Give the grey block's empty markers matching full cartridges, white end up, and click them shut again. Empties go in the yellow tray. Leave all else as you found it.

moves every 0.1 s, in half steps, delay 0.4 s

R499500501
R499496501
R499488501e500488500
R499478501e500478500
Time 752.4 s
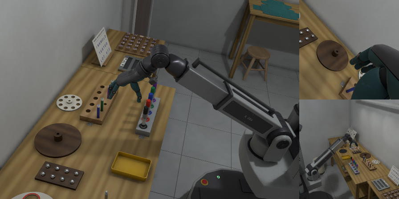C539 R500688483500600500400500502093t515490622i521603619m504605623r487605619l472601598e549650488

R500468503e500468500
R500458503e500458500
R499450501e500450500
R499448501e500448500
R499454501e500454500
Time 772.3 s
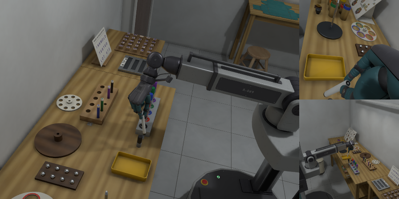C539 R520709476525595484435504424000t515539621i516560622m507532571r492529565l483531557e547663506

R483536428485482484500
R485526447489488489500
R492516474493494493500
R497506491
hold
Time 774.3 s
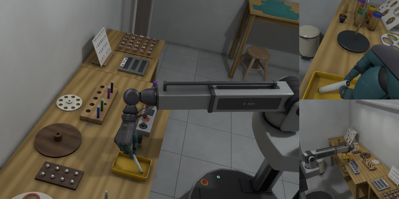C539 R513734451534593482455500411000t516538622i516561622m507532570r492528564l483531557e530686488

R483528508l500500502
R486530508m500500501
R489528508r500500499
R491526506t500506498i500496499
R494516503t500502500i500499500r500500499l501500500
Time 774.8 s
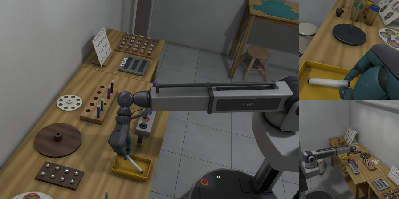C539 R508741453534593482455500411000t516538622i516561622m507532571r492529565l483531557e525692490

Rt500499500i500501500m500500499r499500500l500500499
R499500501r499500500
Rt500499499i500501500r500500499
Ri500501500r501500500l501500500
Rt500497500i499503501
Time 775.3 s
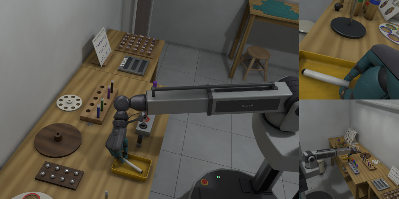C539 R506746454534593482455500411000t515536622i516562622m507532571r492529565l482530557e523697491

Rt500493500i499506500m500500504r500500503l500500502
Ri499504500m500500507r499501505l500501508
Rm500502510r499501509l500501507
R500496503t500498500r500501504l500501505
R500474503r500501503l500500506
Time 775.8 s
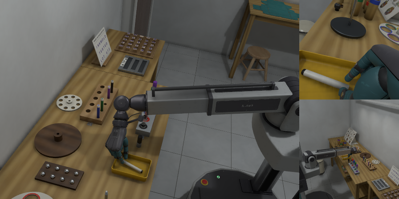C539 R506746454533593483455500411001t515533622i515565623m507532572r492529566l483530557e523697491

R499452504m500501503r500501503l500500505
R495436524501504501500m499501503r499501504l500501506
R491432551504508504500t500495500i500504500m499501503l500501502
R485452579506510506500t500494500i500505500m500501503r500500502l500501502
R482476596506510506500m500501503r500500501
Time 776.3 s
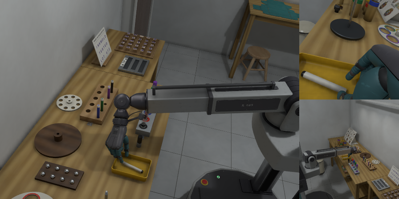C539 R506741455533593483455500411008t515528622i515567622m507534582r492531574l482531567e523692491

R480488606507512507500
R482490604507512507500
R482490604507512507500
R480490603507512507500
R479490604508514509500
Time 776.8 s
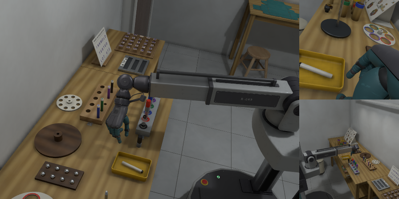C539 R501730476527595484446501416016t515523622i515572622m506536587r491531578l482532570e525681507

R479488604508514509500
R480488600507512507500
R480490603507512507500
R480490603508512509500
R480490603508514509500
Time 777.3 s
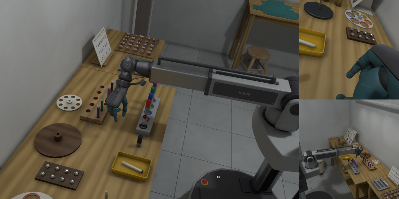C539 R496727504518598487436502423017t515523622i515572622m506536587r491531578l482532570e526677529

R480490603507514507500
R480488603508512506500
R479488602510512507500
R479490602508512509500
R480490600507512507500
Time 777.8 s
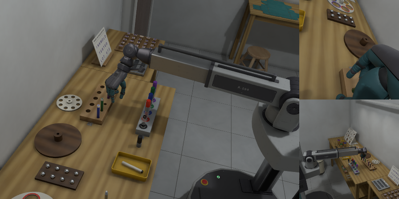C539 R490724532509599492427501431017t515523622i515572622m506536587r491531578l482532570e526674550

R482490593507512507500
R485492573506510506500
R491496551504508504500
R495498527503504503500
hold
